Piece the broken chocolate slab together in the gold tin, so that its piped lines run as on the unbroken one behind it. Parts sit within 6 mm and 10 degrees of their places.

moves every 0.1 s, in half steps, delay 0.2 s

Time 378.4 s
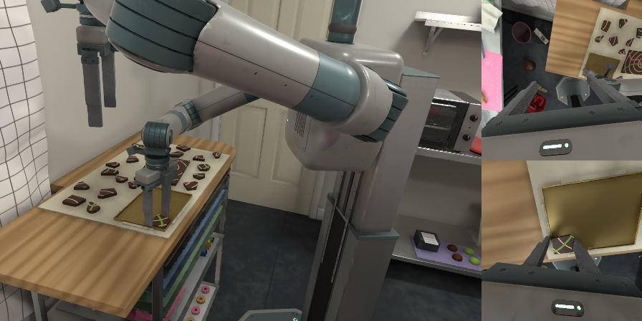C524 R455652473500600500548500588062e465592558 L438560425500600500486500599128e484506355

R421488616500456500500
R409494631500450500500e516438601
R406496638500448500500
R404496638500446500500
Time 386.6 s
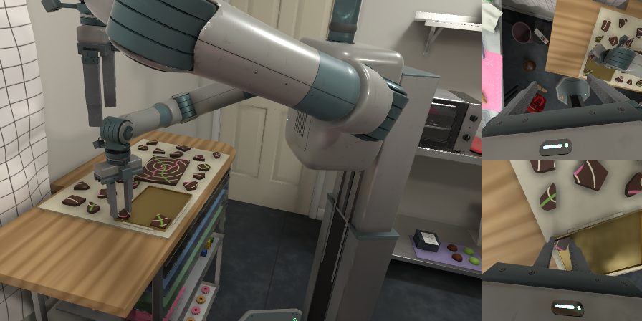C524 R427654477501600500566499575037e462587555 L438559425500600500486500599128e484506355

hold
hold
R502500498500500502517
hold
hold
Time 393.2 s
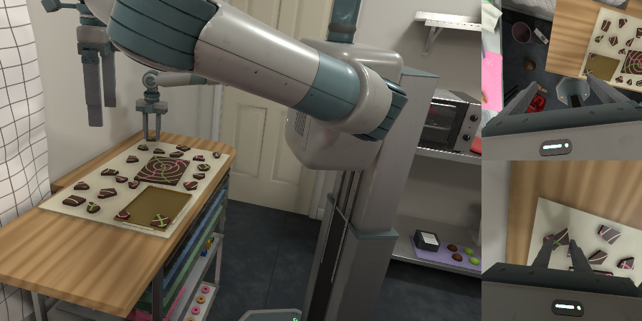C524 R419646611499600501598501517041e503563620 L438560425500600500486500599128e484506355

R543500339498376498500e491506493
R543500339498374498500e480514485
R541500339498374498500e468520476
R541502339500374498500e459524469
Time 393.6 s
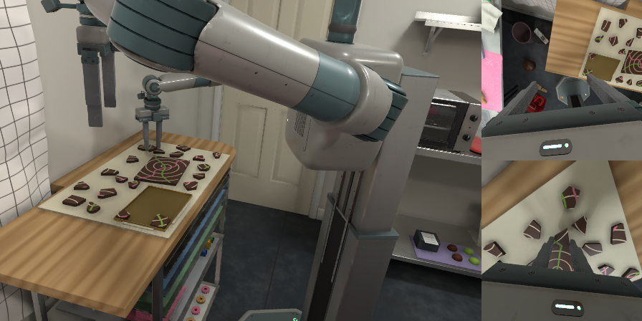C524 R425646586499600501566500576041e503564620 L438560425500600500486500599128e484506355

R541502341500376498500
R543504341500376498500
R541506345500378498500
R538508349498382498500
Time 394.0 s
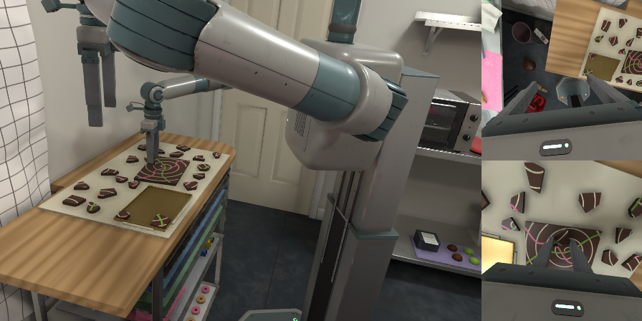C524 R432647558500600501492499600041e495568614 L438560425500600500486500599128e484506355

R534506366498394500500
R530504383500410500500
R524504410500430500500
R519502435500450500500
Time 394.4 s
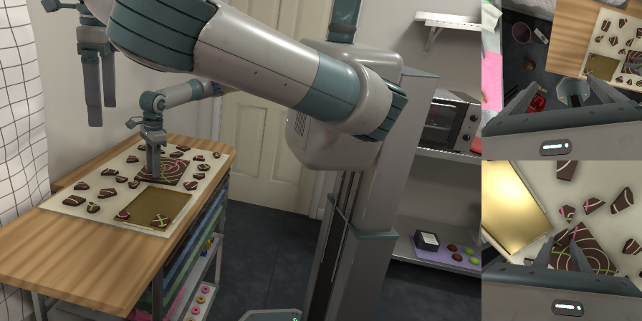C524 R439649533500600500431500572041e485574603 L438560425500600500486500599128e484506355

R511500460498470500500
R507500479498484500500
R505498491
R504498497500498500500
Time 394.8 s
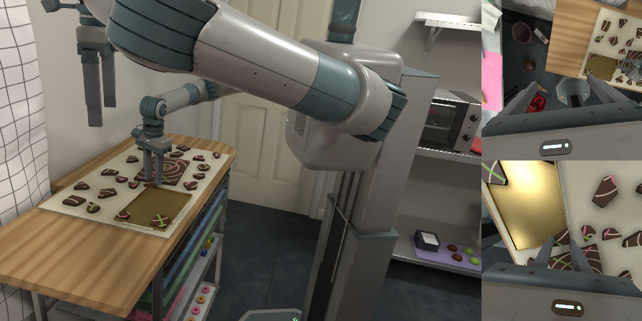C524 R441650524500600500415500553041e481577598 L438560425500600500486500599128e484506355

hold
hold
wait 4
R502502500500498500500e495496497
R502508500
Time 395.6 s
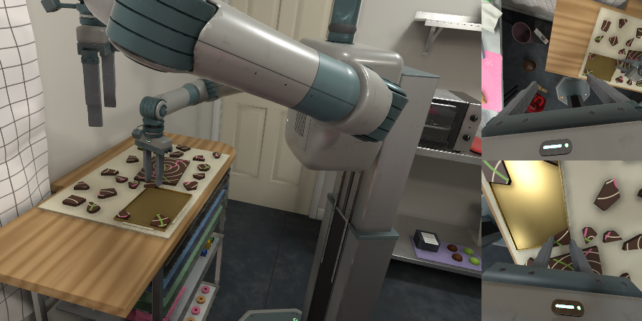C524 R441650524500600500415500553041e481577598 L438560425500600500486500599128e484506355

R502510498
R502512498
R504510499
R504510499
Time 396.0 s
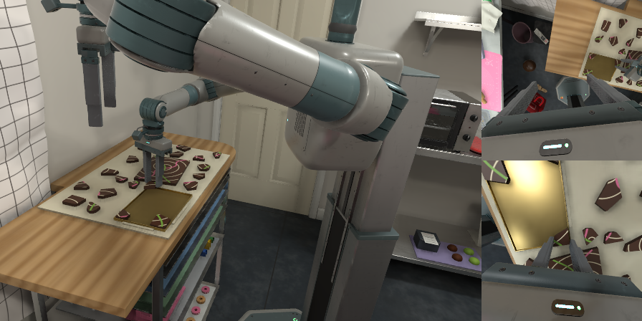C524 R441652523500600500415500552041e481577598 L438560425500600500486500599128e484506355

R502510502
R500510502
R498508502
R498504502
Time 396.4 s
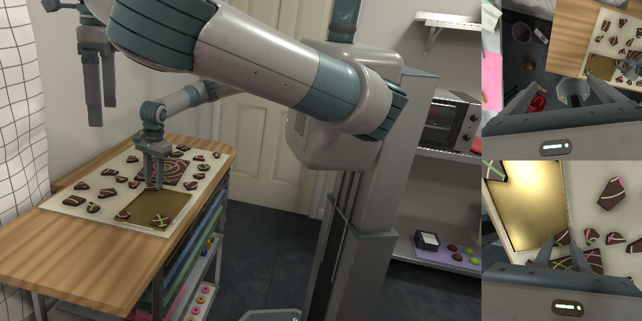C524 R441654524500600500415500552041e482578598 L438560425500600500486500599128e484506355

hold
hold
hold
R502498498500500500531
hold
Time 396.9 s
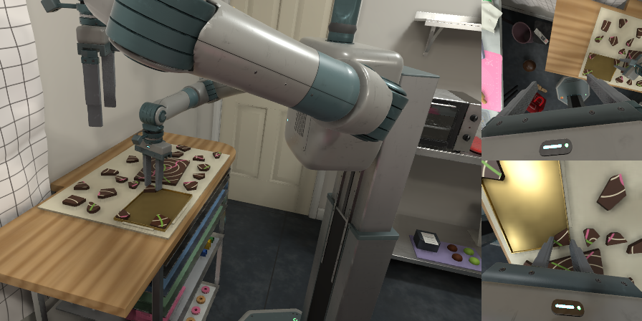C524 R441655524500600500415500552041e482578598 L438560425500600500486500599128e484506355

hold
hold
R502496500
R502488500
R503476504
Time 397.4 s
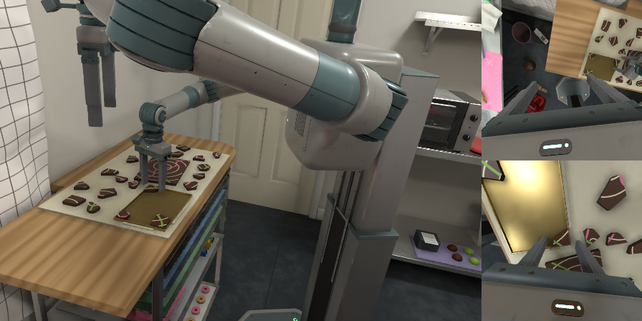C524 R441655524500600500415500552072e482578598 L438560425500600500486500599128e484506355

R505464520
R508460541
R513470581
R516482617
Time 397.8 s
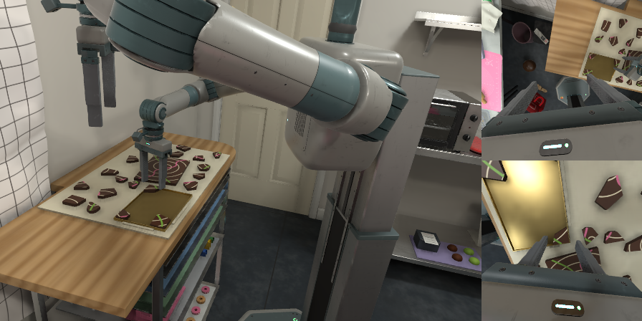C524 R441650526500600500415500552072e483575601 L438560425500600500486500599128e484506355

R519492643
R519496653
R519496657
R519496657
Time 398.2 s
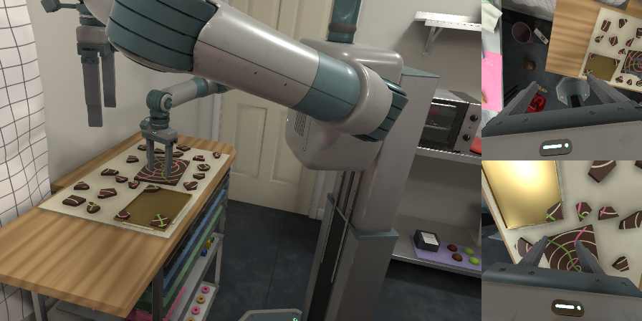C524 R443648547500600500415500552072e497566616 L438560425500600500486500599128e484506355

R519498657
R519500655502498502500
R519502655
R519504655
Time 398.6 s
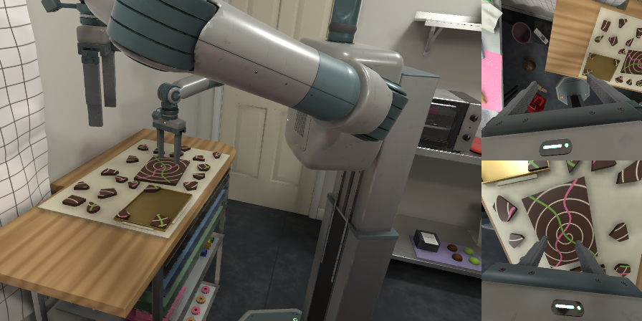C524 R446648576500600499415501552072e514556627 L438560425500600500486500599128e484506355

R519504655
R518504649
R516504633
R515504613
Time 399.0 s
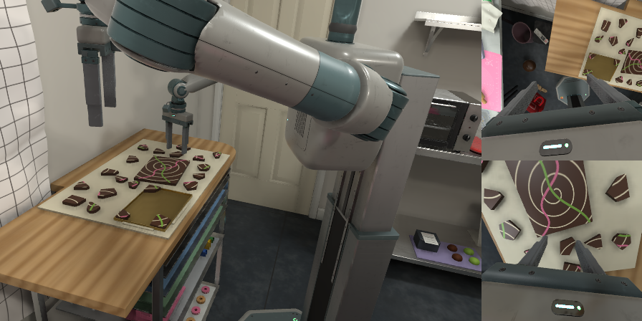C524 R449649605500600500414500551072e525547632 L438560425500600500486500599128e484506355

R512504587
R509502563
R507500537
R505498520
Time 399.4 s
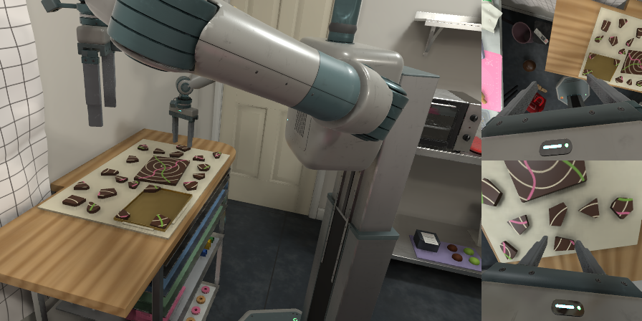C524 R451650624500600500414500551072e528544633 L438560425500600500486500599128e484506355

hold
hold
hold
R502506498
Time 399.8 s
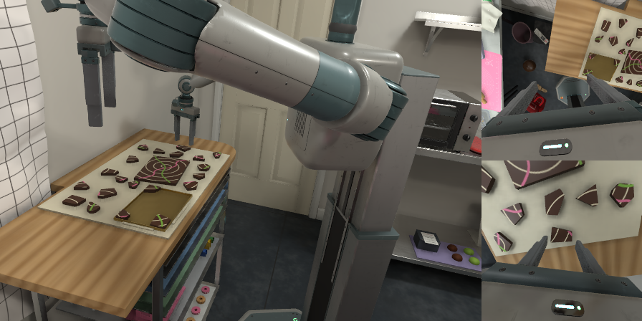C524 R452650628500600500414500551072e528544633 L438560425500600500486500599128e484506355

R502514498
R502520498
R502520500
R502516500
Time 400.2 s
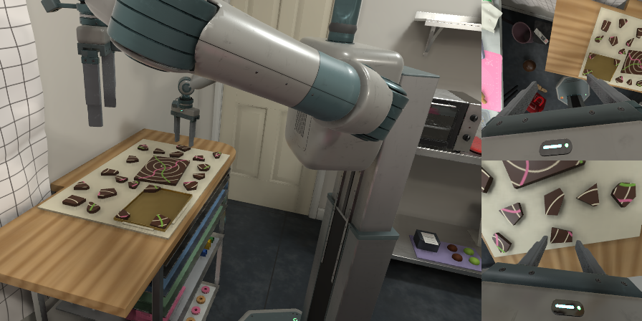C524 R452653628500600500414500551072e528545633 L438560425500600500486500599128e484506355

R502510500500500500500
hold
hold
hold
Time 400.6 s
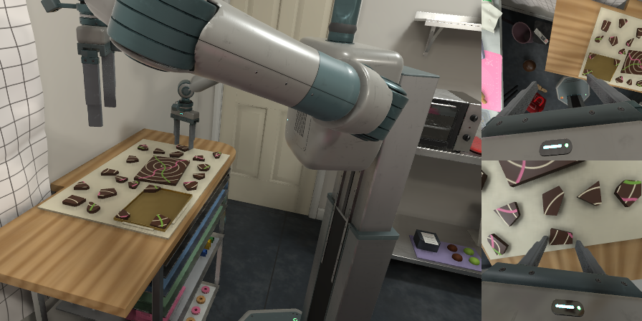C524 R452655629500600500414500551072e527546632 L438560425500600500486500599128e484506355

R504498497500500500484
hold
hold
hold
R502496498
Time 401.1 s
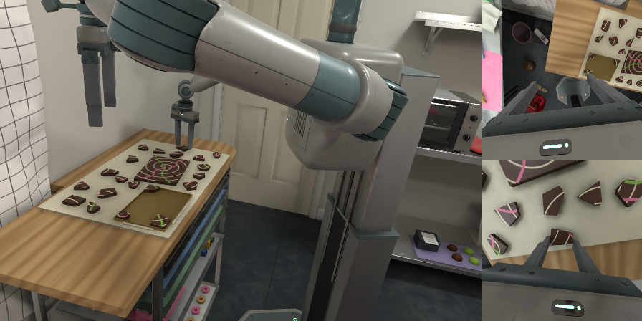C524 R452655628500600500414500551060e527546632 L438560425500600500486500599128e484506355

R502488498500500500496
R502480498
R502466498
R503460492500502500500
R508458469500512500500
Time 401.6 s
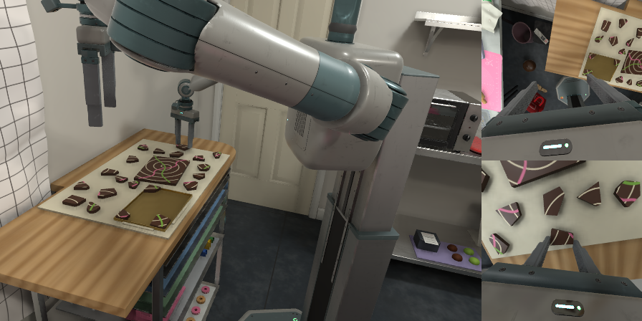C524 R452653628500600500414500551059e528545633 L438560425500600500486500599128e484506355

R512464438500522500500
R517476401500534500500
R523488372500544500500
R524496353500552500500
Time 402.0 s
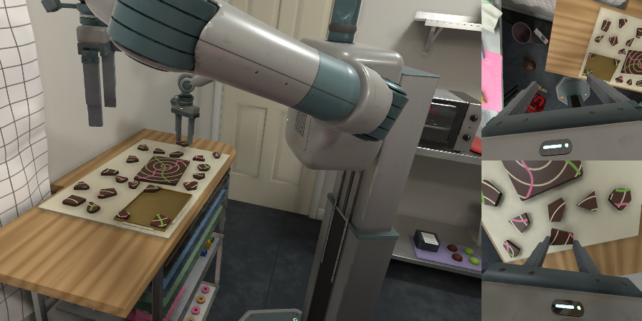C524 R453647619500600500421500561059e529543633 L438560425500600500486500599128e484506355

R526498347498554500500
R528498347498556500500e460532487
R528498347498556498500
R526498347498556500500
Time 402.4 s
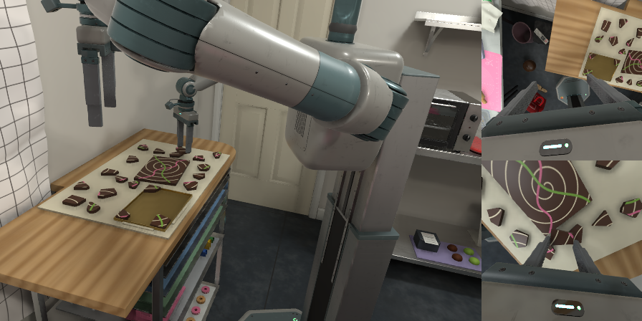C524 R458647589500600501449499586059e526546632 L438560425500600500486500599128e484506355

R528500347498556498500
R528500347500556500500
R527502345500556500500
R527504345500556500500e409578440
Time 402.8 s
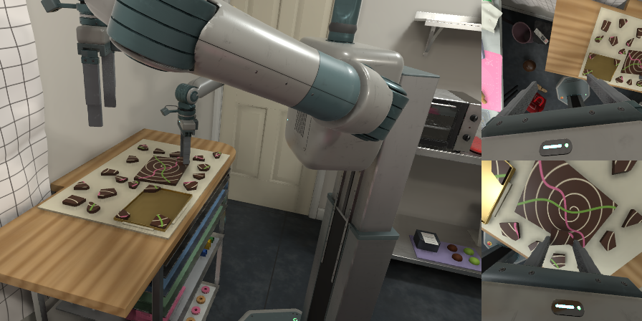C524 R462647565500600501477499597059e515556627 L438560425500600500486500599128e484506355

R528506347498554500500
R526506351498554500500
R527506355498552500500
R523506370498548500500
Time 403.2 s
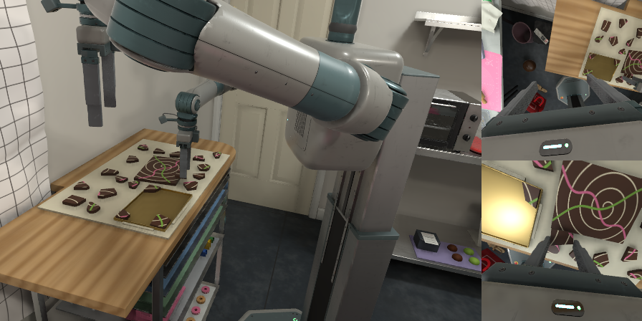C524 R467648534500600500515500599059e499571615 L438560425500600500486500599128e484506355

R521504386498540500500
R516502413500532500500
R514502438500522500500
R507500463500514500500
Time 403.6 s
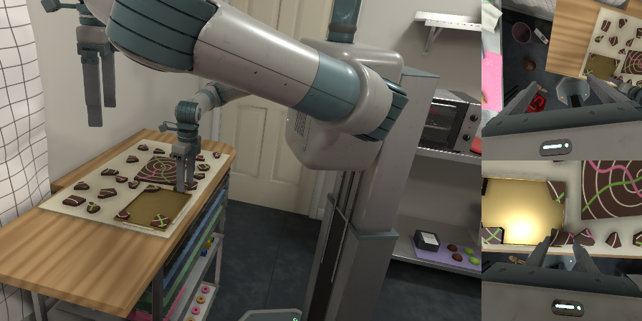C524 R470649516500600500537500593059e487585599 L438560425500600500486500599128e484506355

R505500481
R503498492
hold
hold
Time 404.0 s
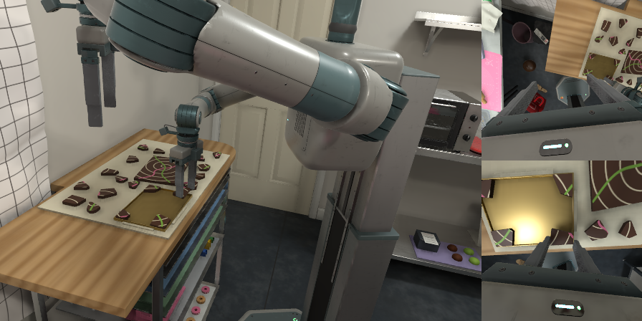C524 R471650511500600500542500591059e485588594 L438560425500600500486500599128e484506355

hold
R504502499500502500500
R504506499
R504510499
R504512497
R504512497
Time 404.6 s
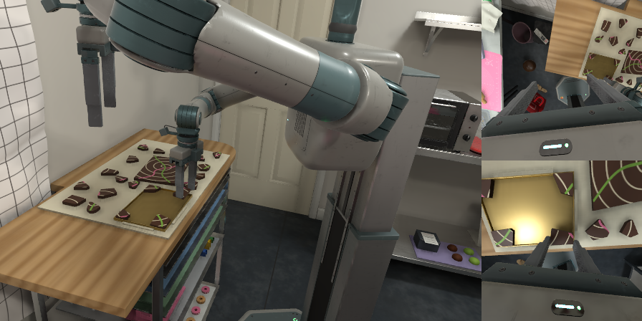C524 R471650511500600500543500590059e485589594 L438560425500600500486500599128e484506355

R502512500
R504510501
R506510503
R508508501
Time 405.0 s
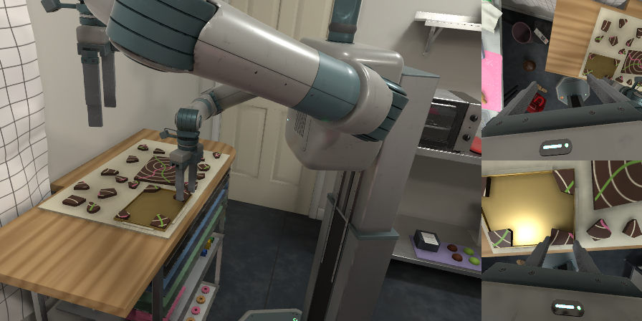C524 R471653510500600500543500590059e486590594 L438560425500600500486500599128e484506355

hold
hold
hold
R502500500500500500510
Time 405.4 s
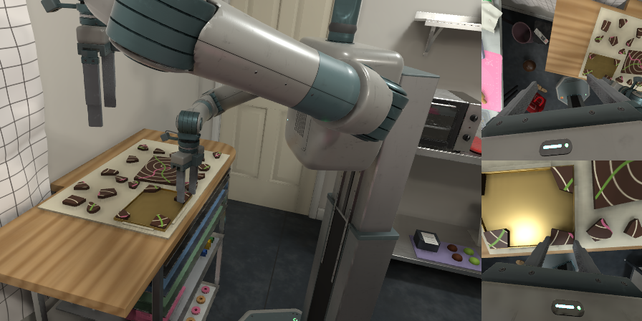C524 R472655511500600500543500590059e486590594 L438560425500600500486500599128e484506355

R502500500500500500505e494494499
R502496500
R502486500
R500476502
